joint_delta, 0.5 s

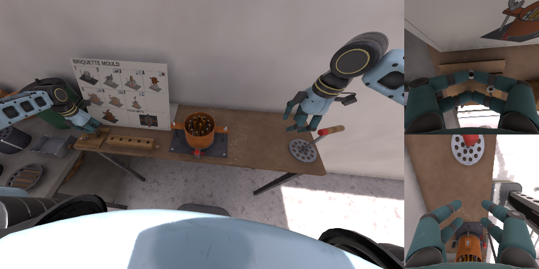R joints 99 65 -90 113 97 -95 -132, 434 -264 1006, 1 0 -100, -100 0 -1, 33, tips 19 -25 131, 19 25 131, -19 25 131, -19 -25 131. L joints 95 77 -122 68 102 -65 73, 427 582 821, 0 0 -100, -9 -100 0, 6, tips 19 10 109, 19 -11 109, -19 -6 108, -19 7 108. Torso joints 682. Base. Head 7 57. Camera 122 9 1369, 53 6 -84, 12 -99 0

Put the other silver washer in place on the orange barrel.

R500501500501500500500501t500500500i500500500m500500501r500499501 L565548529615430425544494t500496498i500505497m500502499r500498499 B500500500
